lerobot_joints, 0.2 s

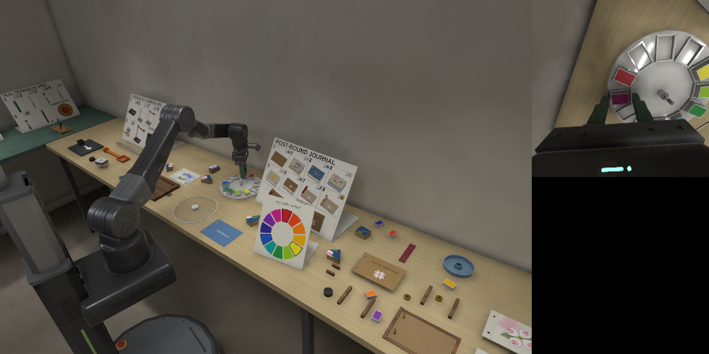R joints -28 71 41 0 67 72, 716 269 36, 0 0 -100, -70 -72 0, 43. Torso joints 460. Base. Camera -40 -1036 928, 48 70 -53, 80 -60 -7
{"j1.pos": -27.5, "j2.pos": 71.2, "j3.pos": 41.4, "j4.pos": 0.0, "j5.pos": 67.4, "j6.pos": 71.9, "grip.pos": 39, "t1.pos": 460.1, "forward.pos": 0.0, "left.pos": 0.0, "turn_left.pos": 0.0}

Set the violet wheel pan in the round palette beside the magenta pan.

{"j1.pos": -27.0, "j2.pos": 66.7, "j3.pos": 44.6, "j4.pos": 0.3, "j5.pos": 68.2, "j6.pos": 72.3, "grip.pos": 39, "t1.pos": 460.2, "forward.pos": 0.0, "left.pos": 0.0, "turn_left.pos": 0.0}
